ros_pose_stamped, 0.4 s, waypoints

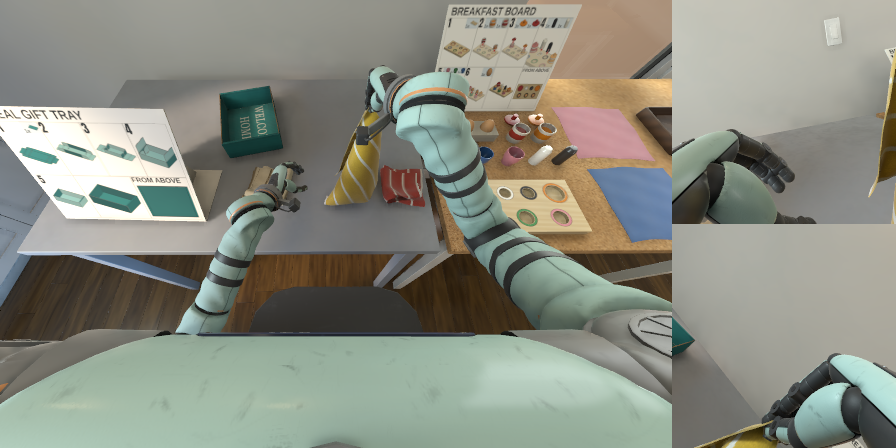R 500 -69 1102, 45 10 -89, 87 18 46, 0, tips 11 35 105, 18 38 104, 3 38 105. L 464 93 910, 42 -54 -73, -91 -27 -32, 34, tips 13 -17 105, 18 -63 105, 4 -63 105. Base. Head 0 60. Camera 94 0 1404, 43 0 -90, 0 -100 0
right_pose: {position: {x: 0.5003, y: -0.0690, z: 1.1020}, orientation: {x: 0.611, y: 0.754, z: 0.187, w: 0.149}}
right_gripper: {position: 0.0000}
right_thumb: {thumb_x: 0.0115, thumb_y: 0.0350, thumb_z: 0.1046}
right_index: {index_x: 0.0177, index_y: 0.0380, index_z: 0.1040}
right_middle: {middle_x: 0.0031, middle_y: 0.0377, middle_z: 0.1053}
left_pose: {position: {x: 0.4639, y: 0.0931, z: 0.9096}, orientation: {x: 0.710, y: -0.601, z: 0.359, w: 0.079}}
left_gripper: {position: 0.0336}
left_thumb: {thumb_x: 0.0129, thumb_y: -0.0166, thumb_z: 0.1048}
left_index: {index_x: 0.0178, index_y: -0.0627, index_z: 0.1050}
left_middle: {middle_x: 0.0035, middle_y: -0.0629, middle_z: 0.1053}
base: {forward: 0.0000, left: 0.0000, turn_left: 0.000}
head: {pan: 0.000, tilt: 1.052}

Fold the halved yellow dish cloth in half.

right_pose: {position: {x: 0.5002, y: -0.0690, z: 1.1019}, orientation: {x: 0.611, y: 0.754, z: 0.187, w: 0.149}}
right_gripper: {position: 0.0003}
right_thumb: {thumb_x: 0.0175, thumb_y: 0.0683, thumb_z: 0.0850}
right_index: {index_x: 0.0145, index_y: 0.0182, index_z: 0.0918}
right_middle: {middle_x: 0.0050, middle_y: 0.0270, middle_z: 0.0981}
left_pose: {position: {x: 0.4771, y: 0.0739, z: 0.9019}, orientation: {x: 0.733, y: -0.511, z: 0.431, w: 0.127}}
left_thumb: {thumb_x: 0.0130, thumb_y: -0.0165, thumb_z: 0.1048}
left_index: {index_x: 0.0177, index_y: -0.0628, index_z: 0.1048}
left_middle: {middle_x: 0.0035, middle_y: -0.0627, middle_z: 0.1045}
base: {forward: 0.0000, left: -0.0001, turn_left: 0.000}
